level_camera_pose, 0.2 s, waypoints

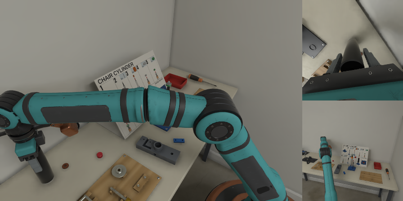R -372 564 397, 0 100 0, -43 0 91, 64. Base. Camera 1455, 2 60 80, 100 -3 0
R407641349500600500457500591064 B500500500

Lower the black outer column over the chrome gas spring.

R407641349500600500457500591026
